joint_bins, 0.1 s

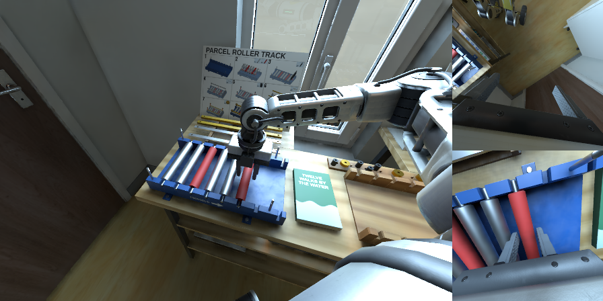R joints 86 55 -100 115 -97 79 101, 390 -217 43, 0 0 -100, -64 -77 0, 37. L joints 152 62 -123 102 -60 107 -143, 360 329 340, 0 0 -100, 0 100 0, 110. Torso joints 420. Base. Head -23 44. Camera 116 -32 448, 67 -28 -69, -39 -92 0

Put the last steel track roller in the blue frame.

137 130 127 131 135 132 128 86 128 128 128 128 128 128 128 255 129 128 128 128 128 128
